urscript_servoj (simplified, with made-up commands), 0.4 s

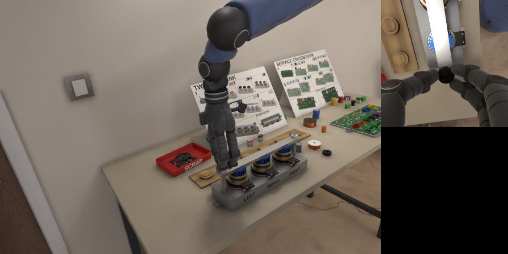R joints 122 4 -112 94 -68 30 23, 720 154 1003, 0 0 -100, -92 40 0, 19, tips 0 -21 176, 15 20 178, -15 20 178. Torso joints 581. Base. Camera 296 594 1382, 71 -58 -40, -66 -74 -11
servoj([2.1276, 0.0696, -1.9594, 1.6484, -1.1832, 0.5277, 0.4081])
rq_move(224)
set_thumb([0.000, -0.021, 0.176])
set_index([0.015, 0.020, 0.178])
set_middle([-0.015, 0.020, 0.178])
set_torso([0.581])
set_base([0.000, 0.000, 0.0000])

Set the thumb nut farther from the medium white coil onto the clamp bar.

servoj([2.0607, 0.0950, -1.8678, 1.6394, -1.2845, 0.4689, 1.1719])
rq_move(249)
set_thumb([0.000, -0.011, 0.172])
set_index([0.015, 0.011, 0.175])
set_middle([-0.015, 0.012, 0.175])
